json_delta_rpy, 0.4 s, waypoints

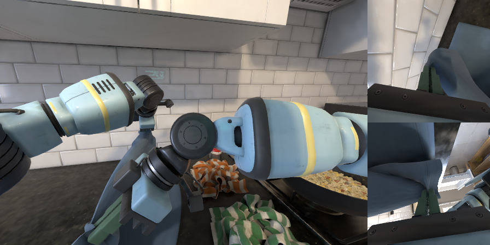R 392 131 1066, -23 71 -66, -95 -31 1, 4. L 756 160 1122, 65 28 -71, -67 -23 -70, 3. Base. Head 0 15. Camera 231 0 1285, 97 0 -26, 0 -100 0

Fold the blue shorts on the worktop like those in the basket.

{"right": {"position": {"x": 5.0, "y": -30.0, "z": -20.0}, "rotation": {"roll": 1.8, "pitch": 0.9, "yaw": 1.9}, "grip": 0.00}, "left": {"position": {"x": 10.0, "y": -40.0, "z": -40.0}, "rotation": {"roll": -0.1, "pitch": -0.7, "yaw": -0.2}, "grip": 0.01}, "base": {"forward": 0.0, "left": -0.4, "turn_left": 0.0}, "head": {"pan": 0.4, "tilt": 0.0}}
